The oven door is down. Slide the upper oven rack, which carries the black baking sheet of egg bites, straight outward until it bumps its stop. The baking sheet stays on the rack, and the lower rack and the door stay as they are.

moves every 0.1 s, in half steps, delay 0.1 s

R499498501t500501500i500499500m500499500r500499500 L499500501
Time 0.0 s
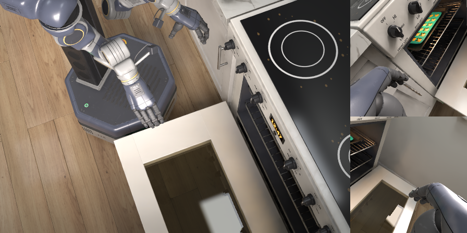C567 R465837397515599502542496409096t515488623i521606624m504606625r487607622l472604602e423851457 L494840464494600493401495516096t515512623i521394624m504394625r487393622l472396602e428844503

R508498500496498499500t500504501i500498501r500498500l500499501 L497500503
R521496499490494499500t500514503i500493502m500496500r500495500l500497502 L493498504
R540492497483490497500t500504501i500496501m500499500 L487498507
R555488493475486494500i500498500m500499500r500499500l500501500 L482500510
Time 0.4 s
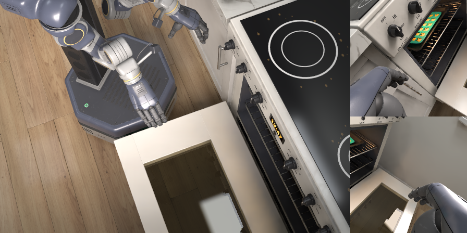C567 R470836397516599496545489412090t515497625i521600626m504604625r488602622l472602604e422851456 L493840465494600493401495516096t515512623i521394624m504394625r487393622l472396602e428844504

R568488492470482493500t500498500i500501500r500497500l500497501 L479500513
R572488491472480491500t500507501i500497501m500497500r500495500l500496502 L476498513
R576486489473480490500t500503500i500496500m500496500r500496500 L477498511
R579486486475480489500m500495500r500497500l500499500 L477500511
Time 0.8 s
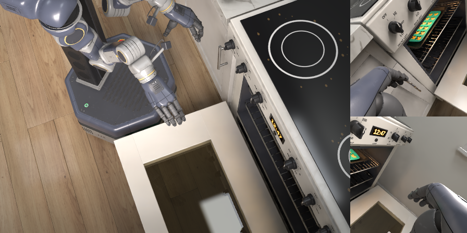C567 R486833394523595478556469423085t515499626i521598626m504602625r488598622l472596606e419852455 L488840467494600493401495516096t515512623i521394624m504394625r487393622l472396602e427846509

R571488489479480490500t500499499i500499499m500495500r500497500l500499500 L480500508
R555490490484484493500t500501499i500498499m500495500 L486500506
R534492495492490494500t500503500i500498500m500499500 L491498506
Rt500513501i500492501m500496500
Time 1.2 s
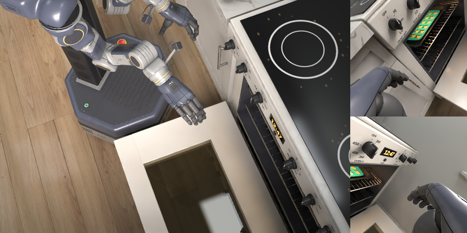C567 R499831391531591471563458435081t515500624i521595625m504596625r488595622l473592608e422851455 L485840468494600493401495516096t515512623i521394624m504394625r487393622l472396602e427847511

Rt500499500i500499500m500498500 L499500501
R497498500499500499500t500497500i500501500
hold
hold
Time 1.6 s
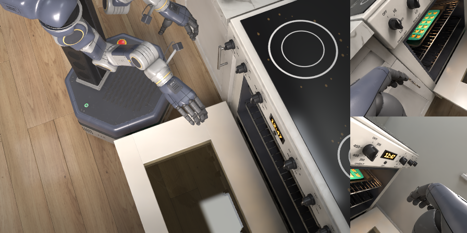C567 R499831391532590470563457435079t515500625i521594626m504594625r488595622l473592608e422852455 L485840469494600493401495516096t515512623i521394624m504394625r487393622l472396602e427847511

R499502501e504500507 L499502501
R499508501e504506507 L499508501e496508499
R499516501e503516503 L499516501e496516499
R499526501e501526499 L499524501e499526499
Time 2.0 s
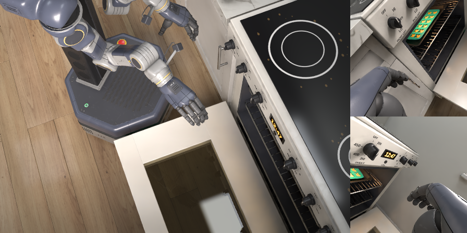C567 R499834391532590470563457435080t515499625i521594626m504594625r488595622l473592608e422853456 L485843469494600493401495516096t515512623i521394624m504394625r487393622l472396602e426849512

R500534503e503536500 L499534501e500536497
R500540503e501542499 L500542500e500542500
R499548501e494544497 L500548500e503546509
R499552501e486544494 L499552501e506548514
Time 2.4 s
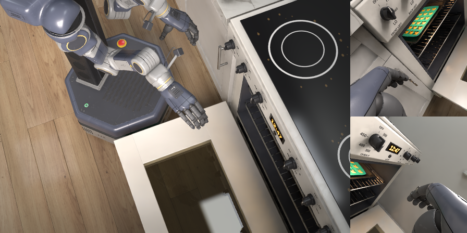C567 R499843391532590470563457435080t515499625i521594626m504594625r488595622l473592608e421862455 L485851468494600493401495515096t515512623i521394624m504394625r487393622l472396602e427858512

R499546501e493542496 L499546501e503544509
R497540500e501540499 L499540501e500540500
R499538501e504540501 L499538501e499540499
R499538501e503540500 L499540501e500542500
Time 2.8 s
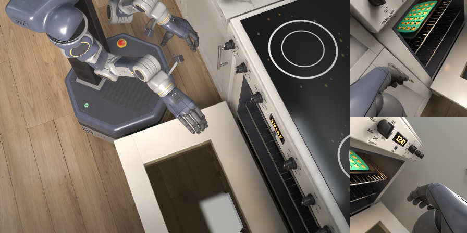C567 R499853391532590470563457435080t515499625i521594626m504594625r488595622l473592608e420871455 L485861468494600493401495516096t515512623i521394624m504394625r487393622l472396602e427867513

R499536501e504540501 L499538501e499540499
R499540501e501540499 L499540501e499540499
R499542501e499542499 L499542501e501542501
R500540500e503542500 L499540501e500542500
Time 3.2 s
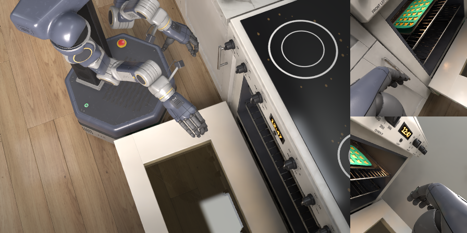C567 R499862391532590470563457435080t515499625i521594626m504594625r488595622l473592608e419880454 L485870468494600493401495516096t515512623i521394624m504394625r487393622l472396602e427877514

R500540500e501542501 L499540501e500542500
R499540501e501540501 L499540501e499540499
R499540501e500542500 L500542500e500542500
R499538501e503540500 L500538500e500540497
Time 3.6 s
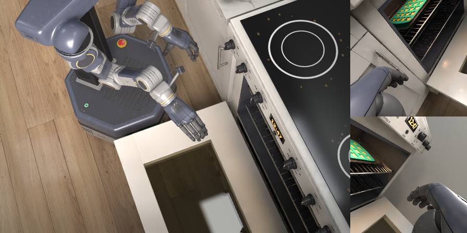C567 R499871391532590470563457435080t515499625i521594626m504594625r488595622l473592608e420890455 L485880468494600493401495516096t515512623i521394624m504394625r487393622l472396602e427886514

R499540501e500540500 L499540501e500540500
R499538501e503540500 L499538501e499540499
R499538501e504540501 L499538501e500540497
R499540501e500542500 L499540501e500542500
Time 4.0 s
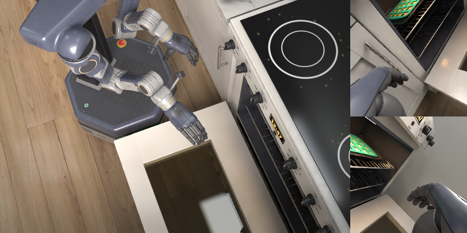C567 R499881391532590470563457435080t515499625i521594626m504594625r488595622l473592608e420898455 L485889469494600493401495516096t515512623i521394624m504394625r487393622l472396602e427895513

R499540501e501542499 L499540501e500542500
R500540500e503542500 L500540500e499542499
R500540500e501542501 L500542500e500542500
R499540501e500540500 L499542501e500542500
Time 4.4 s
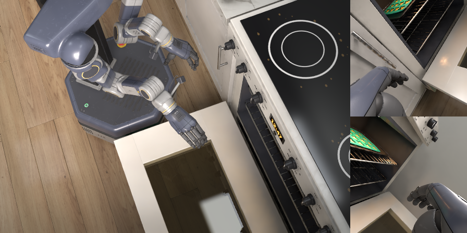C567 R499889391532590470563457435080t515499625i521594626m504594625r488595622l473592608e420908455 L485897468494600493401495516096t515512623i521394624m504394625r487393622l472396602e427904513

R499540501e501540501 L499540501e499540499
R499538501e504540501 L499536501e499538496
R499532501e513538504 L500532500e497536489
R499522501e517532506 L500524500e494530486
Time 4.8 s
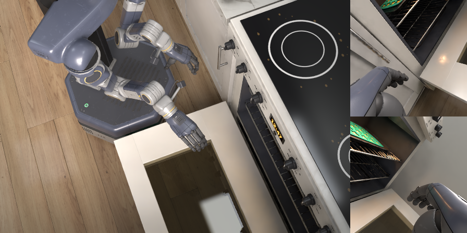C567 R499897391532590470563457435080t515499625i521594626m504594625r488595622l473592608e421916455 L485906468494600493401495516096t515512623i521394624m504394625r487393622l472396602e427912512

R500514500e510520504 L499516501e497518491
hold
hold
hold
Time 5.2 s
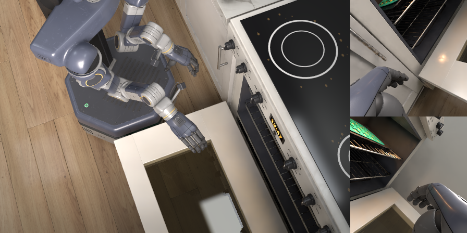C567 R499899391532590470562457435080t515499625i521594626m504594625r488595622l473592608e422919456 L485908469494600493401495516096t515512623i521394624m504394625r487393622l472396602e426915511

hold
hold
R513498499499496499500t500501500i500498500m500498500r500497500l499502499
R530496496494490497500t500502500m500499500r500495500l499500500
R555492490492482494500t500515501i500492501m500495500
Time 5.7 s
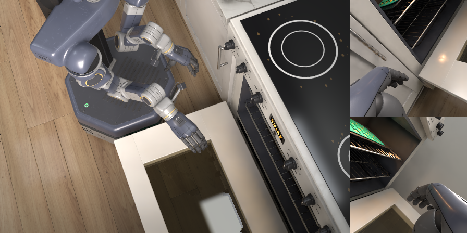C567 R501899391533590470564456437079t515499625i521594626m504594625r488594622l473591608e424918456 L485908469494600493401495516096t515512623i521394624m504394625r487393622l472396602e426915511

R576488486492474494500t500502500i500496500m500495500r500495500l500499500
R588486484493468496500t500501499m500495500
R589486482496466496500t500497499i500499499m500495500r500495500l500498500
R582486484496466493500t500500499i500497499m500496500r500497500
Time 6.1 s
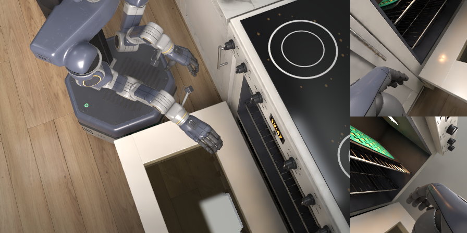C567 R518896388541587473574451453069t515504625i521589626m504588625r488588622l474587610e438913454 L485908469494600493401495516096t515512623i521394624m504394625r487393622l472396602e426915511

R574488486494466489500t500504500i500496500m500495500r500495500l499500499
R564490488493468482500t500504500i500495500r500497500
R557492489493470479500t500505500i500494500m500495500r500495500l499502499e517492472
R550494490494472477500t500504500r500497500l499503498
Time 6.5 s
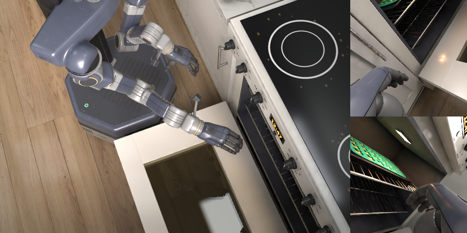C567 R536894385557581483577441477059t515508625i521583625m504583625r488583622l474583611e446910447 L485908469494600493401495516096t515512623i521394624m504394625r487393622l472396602e426915511

R547494490494472477500t500504500i500495500m500495500r500495500l499508498
R544496490496472479500t500505500r500497500
R541496493497474483500
R530496496499478490500t500504500i500498500
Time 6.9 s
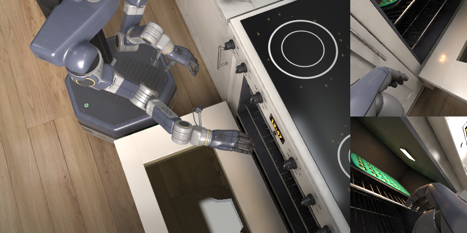C567 R546893383570571494571430494049t515513624i521578625m504578625r488579622l473590609e449908439 L485908469494600493401495516096t515512623i521394624m504394625r487393622l472396602e427915511

R518496499500486494500t501511499i500494500m500497500
R508498500500494497500t500502500i500501500m499500500l500497500
Ri500502500m500501500l499492501
Rl499493500
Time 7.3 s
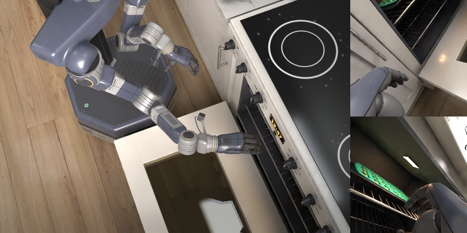C567 R549892383572569498569428499042t516519624i521576625m504577625r488578622l473588609e451906437 L485908469494600493401495516096t515512623i521394624m504394625r487393622l472396602e427915511

Ri500501500
Rt500499500l501497500
Rl501498500
R499498501
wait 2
R511506503500498492500t500503500i500497500m500496500r500497500l500497500
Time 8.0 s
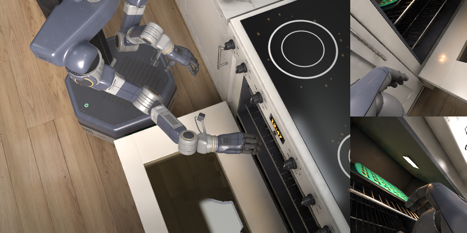C567 R549892383572569498569428499047t515516624i521578625m504578625r488578622l473580609e451906437 L485908469494600493401495516096t515512623i521394624m504394625r487393622l472396602e427915511

R528514506500498483500t500508499i500496500m500498500r500494500l500494500
R545524506499500473500t500503500i500497500m500497500r500497500l500498500
R558526507499500465500t500504500i500498500r500494500l500495500
R568528506500500463500t501513498i500492499m500495499l500495500
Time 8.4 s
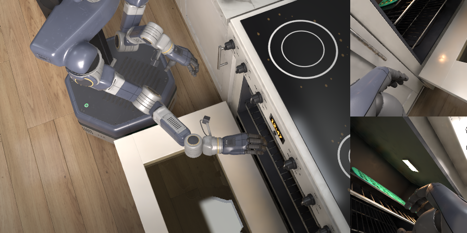C567 R559897384584555499555416499039t515521624i521574625m504575625r488574622l473576609e452906437 L485908469494600493401495516096t515512623i521394624m504394625r487393622l472396602e427915511

R571522503499502465500t500503500i500495500m500495500r500495500l500496500
R568514500499502470500t500503500i500496500m500495500r500495500l500495500
R562506500499502479500t499500501i500497500m500496500r500495500l500495500
R544500502i500496500m500495500r500495500l500495500
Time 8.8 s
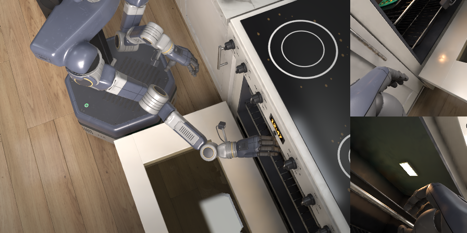C567 R574900384594535499535406499027t515527624i521568625m504569625r488567622l472569609e461897432 L485908469494600493401495516096t515512623i521394624m504394625r487393622l472396602e427915512

R525498503t500503500i500496500m500495500l500496500
R511498503t500503500i500497500m500496500l500498500
Rt501508498i500497499m500499499
Rt502518495i500492498m500496499
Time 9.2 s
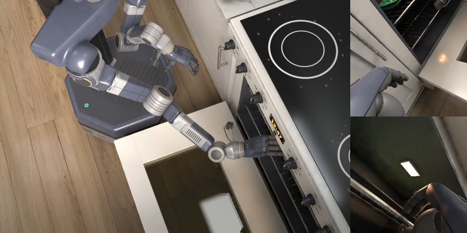C567 R578900385594534498534406499018t515531624i521564625m504564625r488564622l472566609e463894430 L485908469494600493401495516096t515512623i521394624m504394625r487393622l472396602e427915512

Rt500502499i500499500m500499500r500496500l500496500
Rt501510497i500496499m500497500
Rt502521491i500492497m500495498
Rt504531486i499486495m500492497
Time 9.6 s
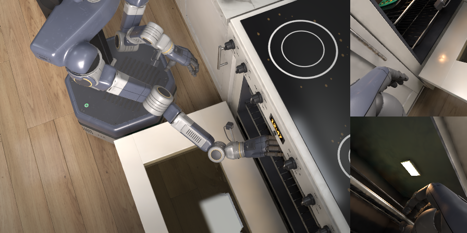C567 R578900385594535498535406499009t515535623i521558623m504561624r488560622l472562609e463894430 L485908469494600493401495516096t515512623i521394624m504394625r487393622l472396602e426915512

Rt504529486
Rt504528487i499488496m500495499r500498500l500498500
Rt504529486i500487495m500495499r500497500l500497500
hold
Rt504530485
Ri499489495
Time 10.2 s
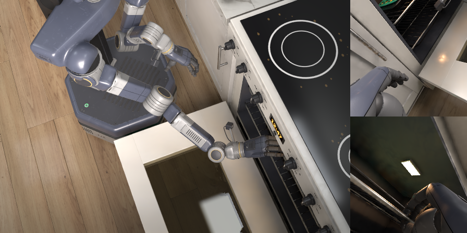C567 R578900385594535498535406499004t515537623i521555623m504556623r488557622l472559609e463894430 L485908468494600493401495516096t515512623i521394624m504394625r487393622l472396602e426915512

hold
R497492500
R489492497
R477492491
R455492483
R431492476
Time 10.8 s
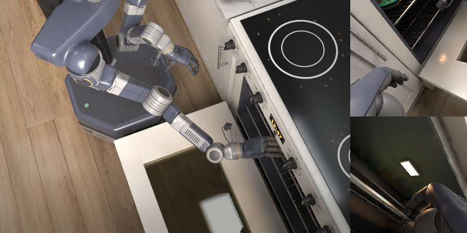C567 R574900383594535499535406499004t516537623i521555623m504557623r488557622l472559609e461897431 L485908469494600493401495516096t515512623i521394624m504394625r487393622l472396602e427915512

R414492470
R405492464
R401492463
R400492461
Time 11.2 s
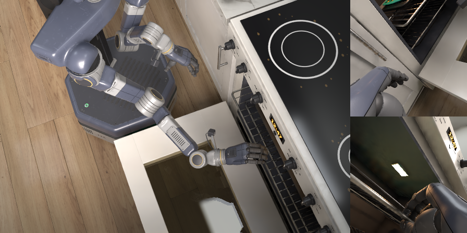C567 R553900375594535499535406499004t516537623i521555623m504556623r488557622l472559609e451906434 L485908468494600493401495516096t515512623i521394624m504394625r487393622l472396602e426915512

R400492461
R401492463
R401492463e470520496
R403492464
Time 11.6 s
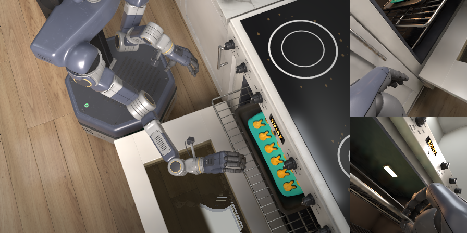C567 R536900369594535499535406499004t516537623i521555623m504556623r488557622l472559609e443912433 L485908468494600493401495516096t515512623i521394624m504394625r487393622l472396602e426915511

R411492467
R424492471
R438492477
R449492480
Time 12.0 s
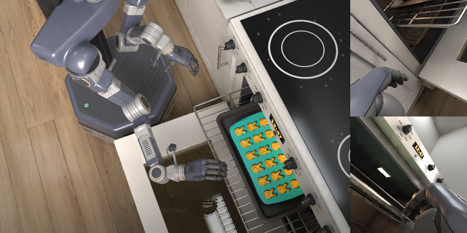C567 R521900363594535499535406499004t516537623i521555623m504556623r488557622l472559609e439914432 L485908468494600493401495516096t515512623i521394624m504394625r487393622l472396602e426915511

R463492486
R475492491
R483492494
hold
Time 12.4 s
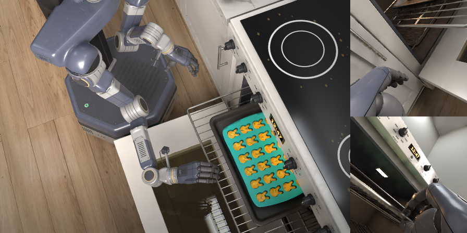C567 R517900361594535499535406500004t516537623i521555623m504557624r488557622l472559609e438914431 L485908468494600493401495516096t515512623i521394624m504394625r487393622l472396602e426915511

Rt503530485 L499498501
hold
R490492496t502523490i500492497m500497498
R492492497t500508497i500497499m500499499
R494492497t500499500i500501500m500501500r500501500l500501500
R496492499t500498500i500502500m500503501r500502500l500502500
Rt500502499i500501500m500501501r500501500l500501500
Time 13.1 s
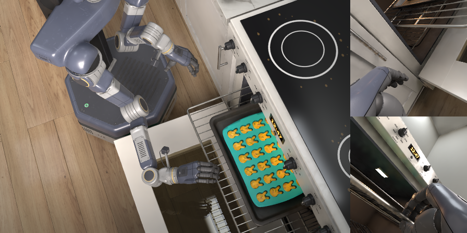C567 R517900361594534499534406499008t516532624i521555623m504556623r488557622l472559609e438914431 L485908468494600493401495516096t515512623i521394624m504394625r487393622l472396602e426915511

R492500500500500500500t500503498i500502500m500502500r500502500l500502500
R482500501t500499499i500505501m500505500r500506500l500506500
R463498503500500506500t499493500i500511502m500510501r500509500l501509500
R449496503501500513500t499495500i500508501m500507501r500508500l500508500
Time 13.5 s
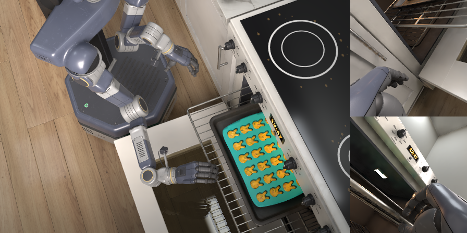C567 R514899361594534499534406499015t516530624i521559623m504561624r488562622l472564609e436915431 L485908468494600493401495516096t515512623i521394624m504394625r487393622l472396602e426915511

R443494502500500523500t499492500i500509501m500509501r500509500l500509500
R442492504500500531500t500496501m500505501r500505500l500505500
R443486502501500535500t500494501i500508501m500507501r500507500l500507500
R446480503503500537500r500504500
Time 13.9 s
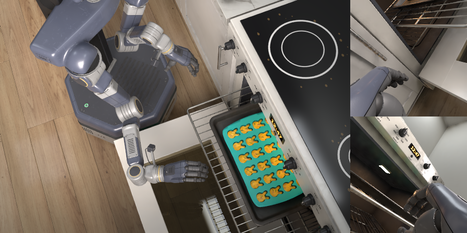C567 R501899361586551498551414499033t515522624i521570625m504570625r488571622l472573609e431917430 L485908469494600493401495516096t515512623i521394624m504394625r487393622l472396602e426915511

R449472503501500535500t500495500i500507500m500506500r500506500l500506500
R449468503500500534500t500498500i500502500m500503500r500502500l500502500
R459470501500500525500t500495500i500505500m500506500r500505500l500505500
R470478501500500514500m500504500
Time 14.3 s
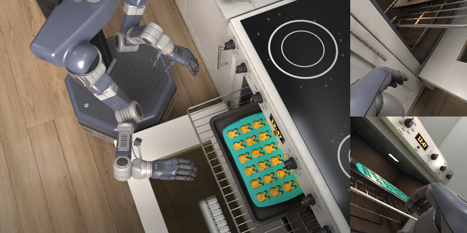C567 R490894361570571498571430498043t515518625i521576625m504576625r488577622l472579610e434915423 L485908468494600493401495516096t515512623i521394624m504394625r487393622l472396602e426915511

R486488503500498506500
R496494501
hold
hold
